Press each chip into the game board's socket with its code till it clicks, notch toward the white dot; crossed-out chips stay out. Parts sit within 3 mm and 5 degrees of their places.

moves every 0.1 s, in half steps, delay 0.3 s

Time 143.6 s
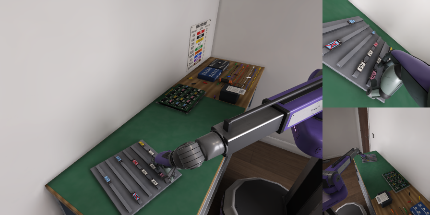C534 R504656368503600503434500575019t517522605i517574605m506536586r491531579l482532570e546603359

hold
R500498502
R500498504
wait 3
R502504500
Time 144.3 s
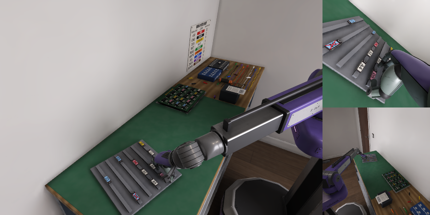C534 R504656368503600503434500575019t517522605i517574605m506536586r491531579l482532570e546602359

R502512500
R502514500
R502510500t500502500i500498500
Rt500505499i501495500
hold
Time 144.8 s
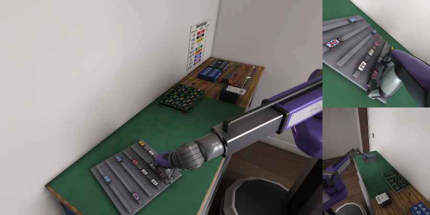C534 R504658368503600503434500575019t517522605i517574605m506536586r491531579l482532570e546604359

R500500502i500495500
Rt500501500i500497499r500500499
Rt500506498i501493497m500499497r500499496l501499498
Rt501510497i502490496m500498496l501499496
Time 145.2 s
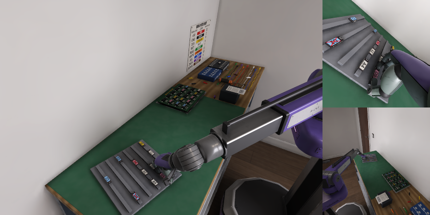C534 R504659368503600503434500575014t517525604i517571606m506536586r491531579l482532570e546605359

Rt500508498i501492497m500498496r501499496l502499496
R502498502t501510496i502490496m500498496r501499496l502499496
R502490502t501511496i502489496m500498496r500499496l501499496
R502480502m500499496r500499496l501499496
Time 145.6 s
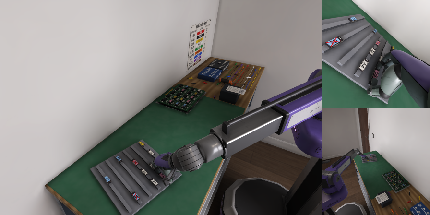C534 R504659368503600503434500575012t517525604i518569605m506534583r491530576l483531567e546605359

R503466510500498500500t501512496i502487495m501499496r500499496l501500497
R507458523500494500500t501513495i502486494m501499496r500499496l501500497
R519466562500482500500t501514494i502486493m500499496r500499496
R530480603498470500500i502485493m500499496r500499496l500500498
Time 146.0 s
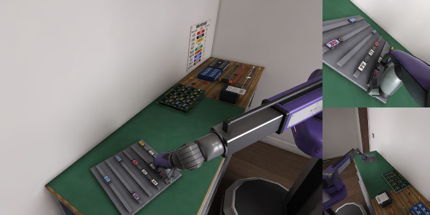C534 R504656369503600503434500575011t517525605i518569605m507533578r492529571l484530562e546602359

R536490627498462502500
R537496631498460502500m500500497r500500496l500501499
R537498629498460502500
R537498631498460502500
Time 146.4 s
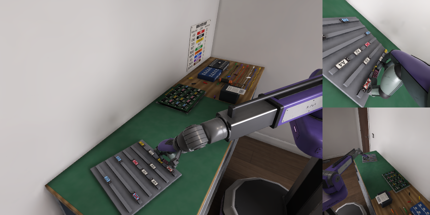C534 R509651386503600503421500561010t518525605i517569605m507531573r492528567l483530559e556598379

R537498629498460502500m500501498r500500497l500500499
R537500629498460502500
R537498631498460502500
R537498631500462500500
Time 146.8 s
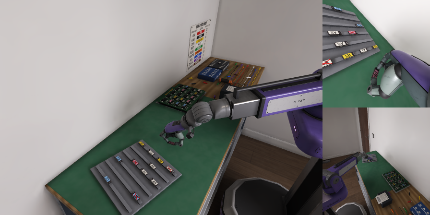C534 R516651412501600502407500536010t518525605i517569606m507532571r492528565l483531557e568598407

R537498629500462500500
R536498627498460500500
R537498631498460500500
R537498629498460500500
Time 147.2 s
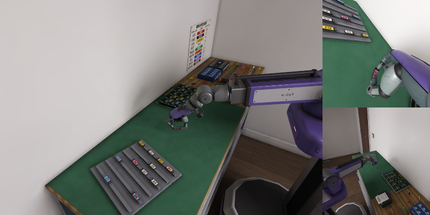C534 R524651438500600501400500510011t518525605i517569606m507533570r492528564l483531556e577598435

R536498627500460500500
R537498629500458500500
R535498629498458500500
R535500631498460498500
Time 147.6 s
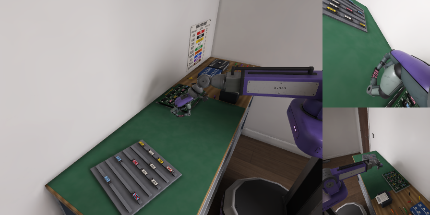C534 R532651465500600499402499482011t518525605i517569606m507533570r492528564l483531556e581598464

R535500629500460498500
R537500629500460498500
R537500629498460498500
R534500627498460498500
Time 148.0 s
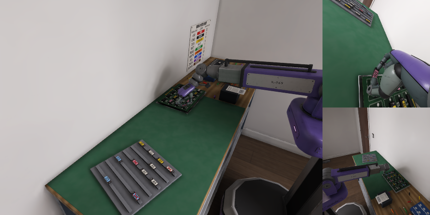C534 R539651491500600497411499455011t518525605i517569606m507533570r492528564l483531556e582598493

R535500629500460496500
R534500625500460496500t499514494i503485492r499501499
R531502619500464496500
R528504604500468498500
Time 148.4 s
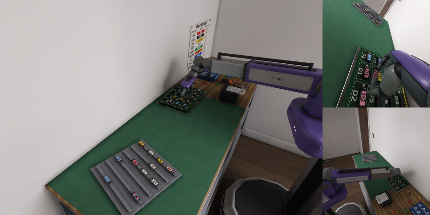C534 R547651517501600496427498431011t518525605i517569606m507533570r492528564l483531556e581599523

R519510566502478498500
R510514531
R503514506
R500510500
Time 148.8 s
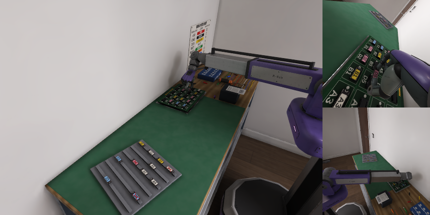C534 R553653538503600496444498417011t517525605i518569606m507533570r492529564l483531556e579600545

hold
R502500498500498500500
R502498498
hold
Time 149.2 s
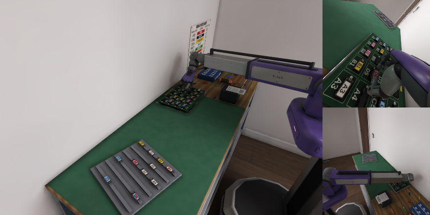C534 R553655539504600496445499417011t517525605i518569606m507533570r492529564l483531556e578602546

hold
hold
hold
R502498496
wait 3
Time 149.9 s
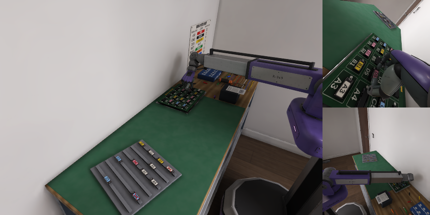C534 R553655539504600496446499416011t517525605i518569606m507533570r492529564l483531556e578602546

R502504500500504502500
R504508500502508504500
R504508500
R502506498
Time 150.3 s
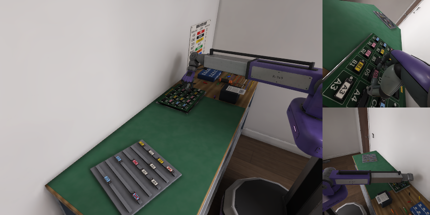C534 R553655538504600496445499417011t517525605i518569606m507533570r492529564l483531556e578603546

R500508498
R502512498
R502516500
R502522500
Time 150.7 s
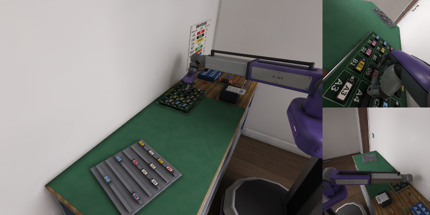C534 R553658538502600497443499418011t517525605i518569606m507533570r492529564l483531556e580604545

R502522500
Rt502514495i502485494r500500499
hold
hold
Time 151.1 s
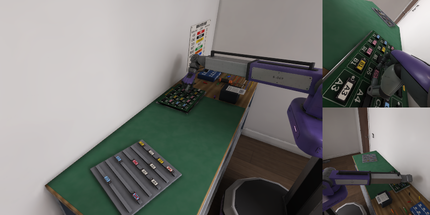C534 R553658538502600497443498418011t516525603i517569604m507533570r492529564l483531556e580605545

R502508500
R502500500t502511497i502489496
R502494500t501504499i501496499
R500486498t500500499i500500499r499500500
R499470490500502500500t500499499i500501499r499500500
R495458474500506502500t499498499r501500500
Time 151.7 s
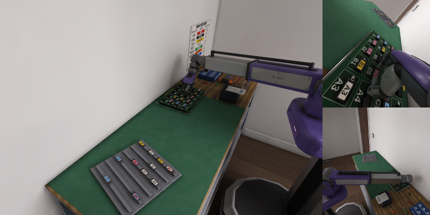C534 R553658538502600497443499418011t517525604i518570604m507533570r492529564l483531556e580605545

R483468438500518502500t499496501i499504501m500501508r500500503l500500506
R471482401502530502500t500497501m500501511r500502510l500500505
R464492377502536500500t500498501i499503501m500502511l500501509
R464496373500536500500m499503508r500501505l500501504
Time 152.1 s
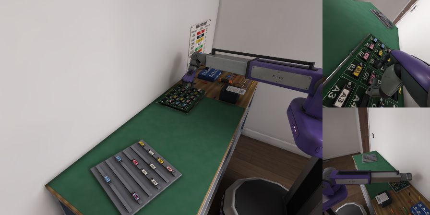C534 R551652533501600497438498421013t516524604i517571604m507533571r492529565l483531558e580600539

R464498373500536502500i500501501m499502506r499501505l500502507
R464498373500536502500m500501503l500501506
R464498375502536502500m500501503l500501502
R464500373502538502500l500500502
